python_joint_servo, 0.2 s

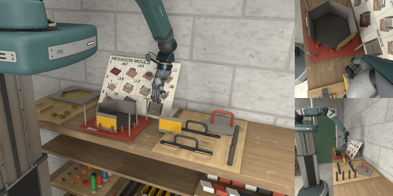R joints -69 75 67 46 -50, 261 482 166, 26 -62 -74, -42 62 -67, 67, tips 15 -12 123, 23 69 99, 5 71 104. Torso joints 965. Base. Camera 476 -495 553, -25 90 -35, 96 27 3
arm.servo_j([-1.206, 1.311, 1.161, 0.807, -0.873])
arm.gripper.move(0.067)
arm.move_thumb(0.015, -0.012, 0.123)
arm.move_index(0.023, 0.069, 0.099)
arm.move_middle(0.005, 0.071, 0.104)
torso.move(0.965)
base.move(0.000, 0.000, 0.000)

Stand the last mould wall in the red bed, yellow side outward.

arm.servo_j([-1.156, 1.306, 1.162, 0.747, -0.668])
arm.gripper.move(0.068)
arm.move_middle(0.005, 0.071, 0.105)
